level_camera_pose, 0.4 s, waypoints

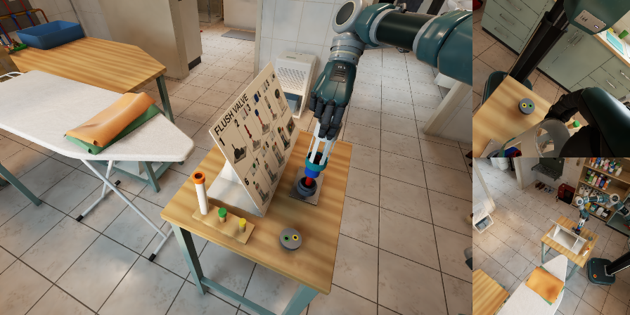R 218 323 428, 1 100 -1, -44 -1 -90, 49, tips 14 14 124, 24 78 125, 6 79 125, -10 42 56, -22 42 51. Base. Head -3 45. Camera 574, 0 71 71, 100 0 0
R554581357501600499456499410049t500500500i500500500m500500500r500500500l500500500 B500500500 E500500

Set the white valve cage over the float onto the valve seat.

R554587358501600499457500410034t502520496i499489498m500490497l501500500 E501500
